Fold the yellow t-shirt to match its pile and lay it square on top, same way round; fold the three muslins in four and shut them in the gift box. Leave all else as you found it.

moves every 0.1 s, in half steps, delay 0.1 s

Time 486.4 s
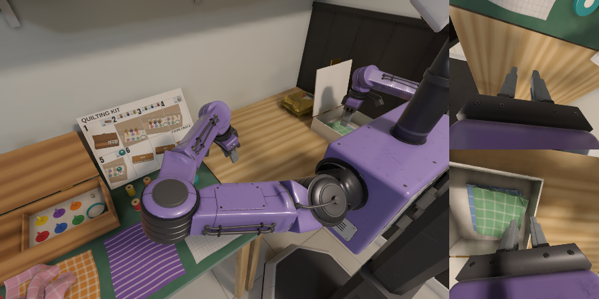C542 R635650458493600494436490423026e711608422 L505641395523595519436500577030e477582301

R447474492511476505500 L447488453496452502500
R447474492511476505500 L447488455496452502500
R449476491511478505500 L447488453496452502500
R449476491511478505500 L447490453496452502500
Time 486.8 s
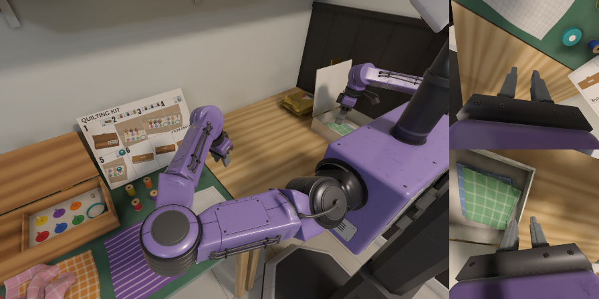C542 R626646457491600499447494415026e709600427 L497639387517596523418500558030e479589291

R451478491513478505500 L447490451496452502500
R451478489511476507500 L447492453496452502500
R452480487509476509500 L447494453494452503500
R452480487505474513500 L447494453496450502500
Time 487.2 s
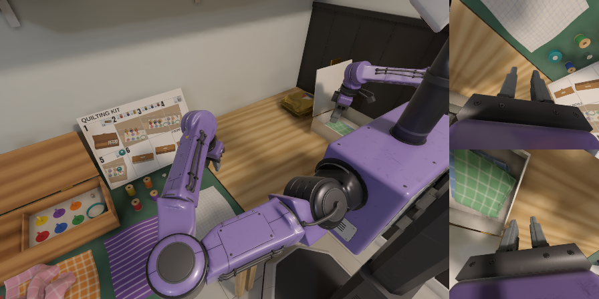C542 R618642456489599504458499409026e705590431 L488637380509596525406500534030e482597283

R452480487504476516500 L447494451496450502500
R452480485504474518500 L447496451498450502500
R452480485502476518500 L447496451500452500500
R454480483502474518500 L447498453500452500500
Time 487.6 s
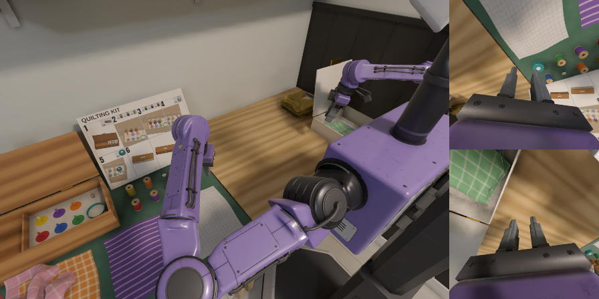C542 R611639454481598505471499404026e703585432 L480636372502597525400500508030e486604278

R454480485502474518500 L449496453502452500500
R456480485502474518500 L449498451500452502500
R456482485502476518500 L449498451500450502500
R456482483502476518500 L449498451500450502500
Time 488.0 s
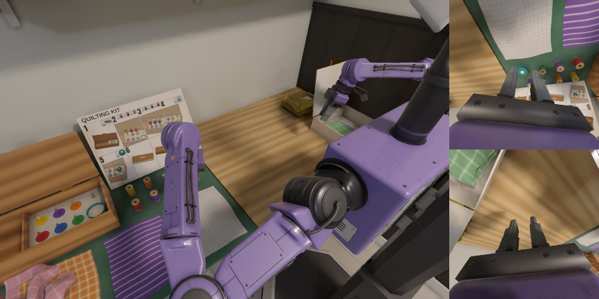C542 R603636451471596502485498401026e702583433 L471636365495597525402500482030e490610273

R456484483502476518500 L447496451502450500500
R456484483502474518500 L447498451502452500500
R458484484502474518500 L447498451502452500500
R458486482502474518500e489498509 L447498451500452502500
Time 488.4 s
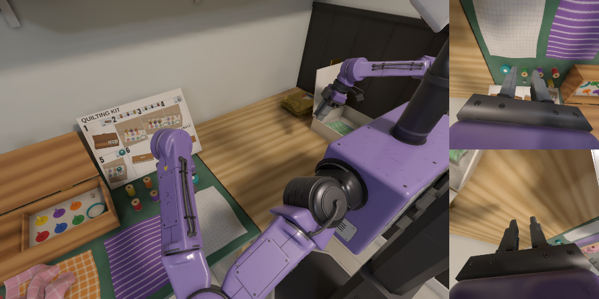C542 R597634448462593499498498400026e700581435 L463635357489596524410500456030e494613270

R458488482502476518500e489496509 L447498451500452502500
R458488482500476518500e489494509 L445500452500452502500
R458488480496478521500 L443500452502452502500
R458490480494478523500 L443502454502452504500
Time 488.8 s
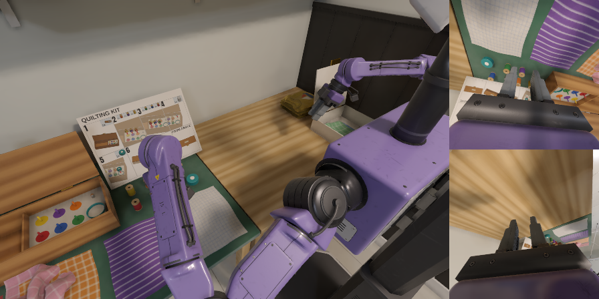C542 R590631446454589494512500401026e698580436 L455635350482596520425500434030e496615268

R459490478492478523500 L441502454502452504500
R460488480490478523500 L441504454501452506500
R462488480490478523500 L439506454501454506500
R459490478490478523500 L439508452501454506500
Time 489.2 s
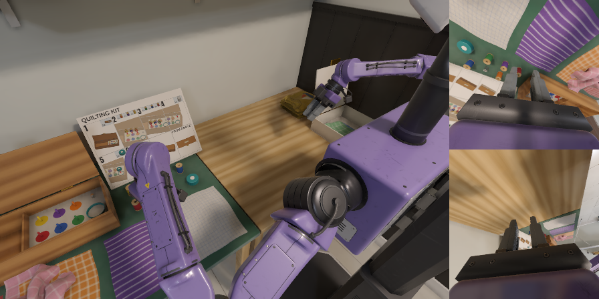C542 R583630442446582485524498403026e696579438 L445635342476596516444500417030e498615267

R459490478493478525500 L439510452501454506500
R461490478493478525500 L439512452501454508500
R463490478493478525500 L437512452501454508500
R463492478490478523500 L437514452503454508500
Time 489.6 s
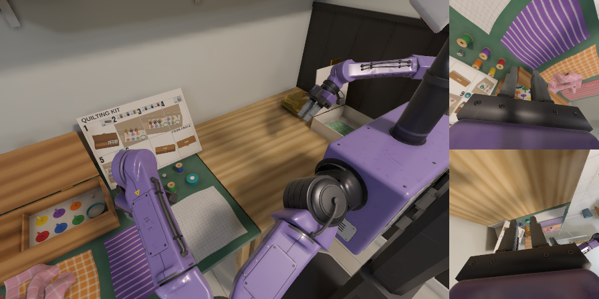C542 R576628439437573473538498407026e693580440 L434637334469595509470499405030e498615266

R463492478490478523500 L435516453503454506500
R463492476490478523500 L435518455503454506500
R465492476490480523500 L435518455501454506500
R472494479492482519500 L446514462501462506500e491498509
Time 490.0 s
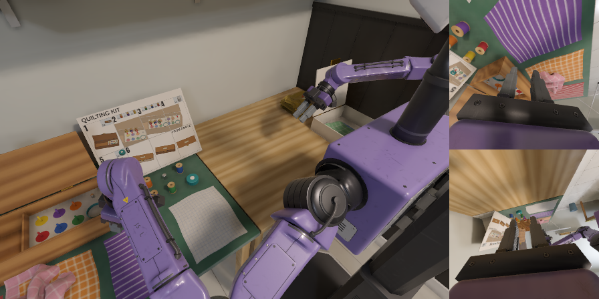C542 R571627435433565463548498412026e690581442 L426639328465594503491500400030e498614266

R483496488495490513500 L465508474
R491498495 L485502488500488504500
hold
hold
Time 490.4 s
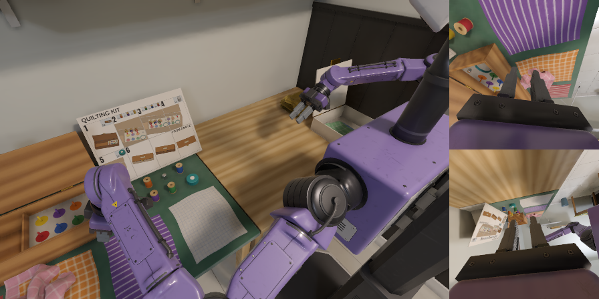C542 R568626433431558456554500416026e688582445 L419641323463593497508500400030e496613268

L500500500500500500500
hold
hold
L477516492
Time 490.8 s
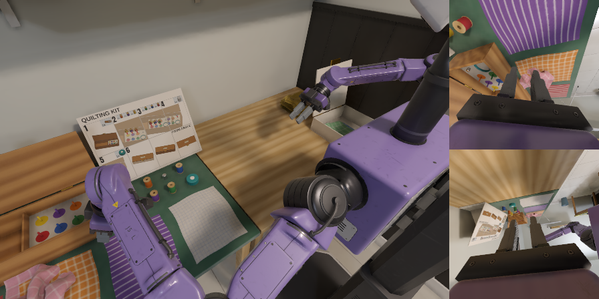C542 R567626433431557456554500416026e687582445 L419641323463593497509500400030e496614268

L454534483500500498500
L435550475
L427558472
L427560472500500498500
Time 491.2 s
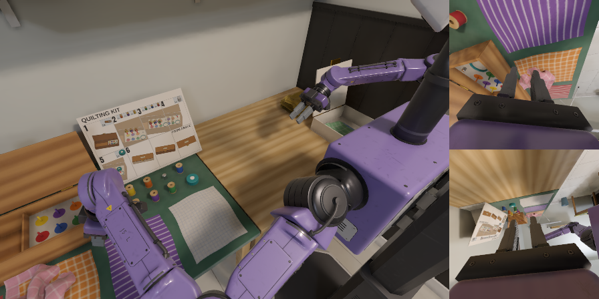C542 R568626433431557456554500416026e688582445 L413645321463593497509500400030e495613269

L431560473502500498500
L433560475502500496500
L435560477502500496500
L435562477500500496500
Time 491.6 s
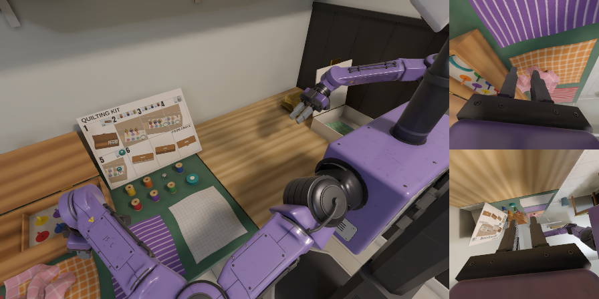C542 R568626433431557456554500416026e688582445 L402655317465594497509500400030e491610272

L441560478500500496500
L456542483
hold
hold
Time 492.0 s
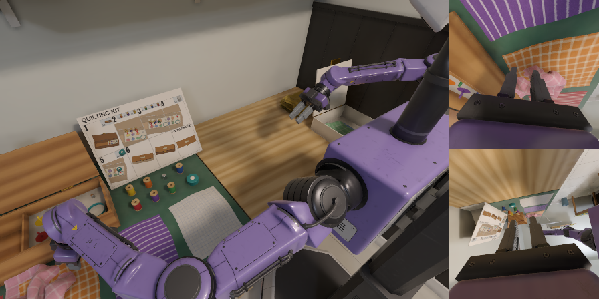C542 R567626433431557456554500416026e688582445 L392665313468595497509500400030e485603279

hold
hold
hold
L484506498500506500500
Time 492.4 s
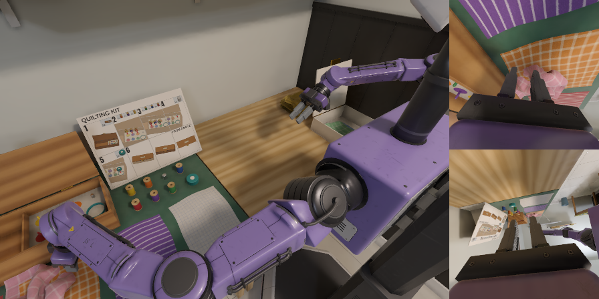C542 R568626433431557456554500416026e687582445 L392665313468595497509500400030e485603279

L467510493500510500500
L453516491500514498500
L451522489500514498500
L453532489500512500500
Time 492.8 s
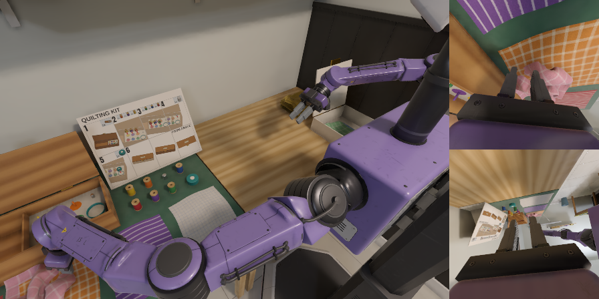C542 R568626433431557456554500416026e687582445 L387667312469595499504500400030e482599283

L457538489500510502500
L469532493
hold
hold
